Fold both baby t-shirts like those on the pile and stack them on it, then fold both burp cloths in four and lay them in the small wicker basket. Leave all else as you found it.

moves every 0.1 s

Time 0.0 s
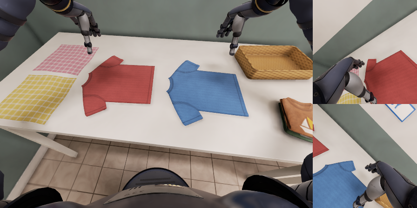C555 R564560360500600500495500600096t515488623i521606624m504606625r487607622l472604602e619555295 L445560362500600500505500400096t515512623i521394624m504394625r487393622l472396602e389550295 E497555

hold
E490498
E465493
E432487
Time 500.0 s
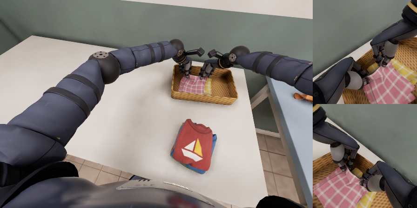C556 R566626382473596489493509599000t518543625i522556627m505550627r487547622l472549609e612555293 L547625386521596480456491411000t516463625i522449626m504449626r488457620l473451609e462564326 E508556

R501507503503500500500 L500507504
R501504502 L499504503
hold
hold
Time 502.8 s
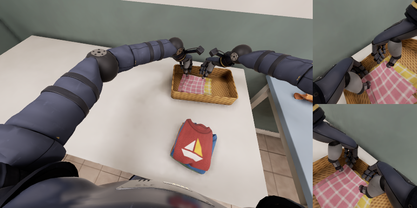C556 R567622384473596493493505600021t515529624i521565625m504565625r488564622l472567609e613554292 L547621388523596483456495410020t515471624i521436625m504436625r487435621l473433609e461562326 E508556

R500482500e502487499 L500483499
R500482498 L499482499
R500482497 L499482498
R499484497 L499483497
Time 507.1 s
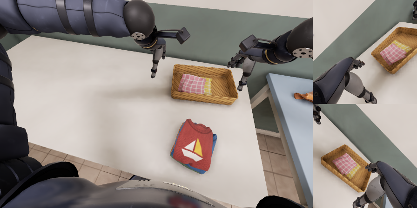C556 R574580337500600500505500600096t515488623i521606624m504606625r488607622l471605602e633529257 L503580351500600500469500405096t515513623i521395625m504394626r487393622l473397603e415525318 E508556

hold
hold
hold
hold
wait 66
done
